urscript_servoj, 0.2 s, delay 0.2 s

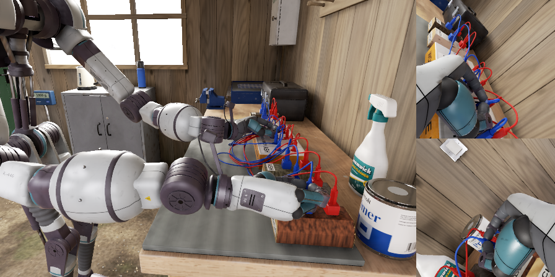R joints 33 29 -8 71 41 -13 72, 905 -425 116, 77 61 -19, 62 -79 1, 0, tips 24 47 133, 27 71 137, 9 56 78. L joints 47 -1 -45 62 -52 -69 167, 918 1 98, 97 -14 -22, -14 -99 1, 0, tips 24 -47 134, 27 -70 137, 9 -56 78. Torso joints 566. Base. Camera 741 -882 377, -9 94 -33, 100 9 0
servoj([0.5691, 0.5017, -0.1481, 1.2359, 0.7197, -0.2289, 1.2494]) # right
rq_move(255) # right
set_thumb([0.024, 0.047, 0.133]) # right
set_index([0.027, 0.071, 0.137]) # right
set_middle([0.009, 0.056, 0.078]) # right
servoj([0.8116, -0.0099, -0.7806, 1.0763, -0.9126, -1.2013, 2.9074]) # left
rq_move(255) # left
set_thumb([0.024, -0.047, 0.134]) # left
set_index([0.027, -0.070, 0.137]) # left
set_middle([0.009, -0.056, 0.078]) # left
set_torso([0.566])
set_base([0.000, 0.000, 0.0000])

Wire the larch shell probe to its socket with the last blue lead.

servoj([0.5513, 0.5075, -0.1264, 1.2580, 0.7008, -0.2595, 1.2509]) # right
rq_move(254) # right
set_thumb([0.028, 0.066, 0.124]) # right
set_index([0.032, 0.048, 0.119]) # right
set_middle([0.009, 0.055, 0.078]) # right
servoj([0.8437, -0.0100, -0.7903, 1.0318, -0.8996, -1.1850, 2.9292]) # left
set_thumb([0.026, -0.060, 0.127]) # left
set_index([0.030, -0.056, 0.128]) # left
set_middle([0.009, -0.057, 0.076]) # left
set_base([0.000, 0.000, -0.0005])
